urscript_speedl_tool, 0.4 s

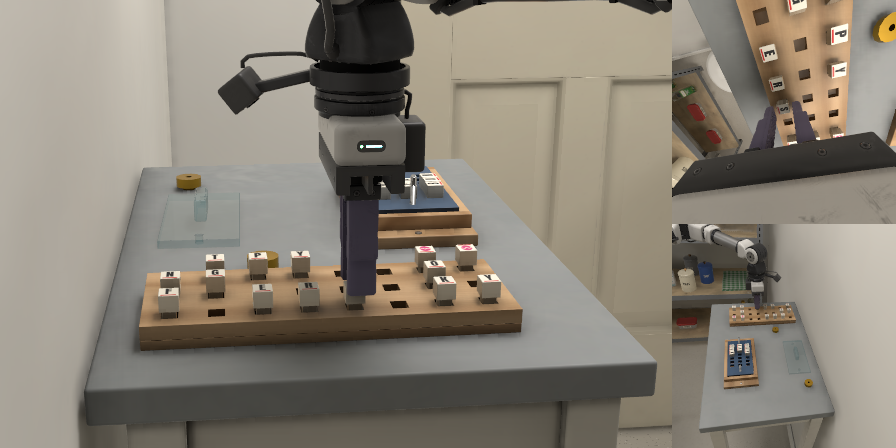R 16 261 719, 0 100 0, -12 0 99, 24. Base. Camera 1168, 0 30 95, 100 0 0

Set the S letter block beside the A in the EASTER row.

speedl(in_tool([0.001, 0.000, 0.001, 0.00, 0.00, 0.00]), a=5)
rq_move(255)
set_base([0.000, 0.000, 0.000])
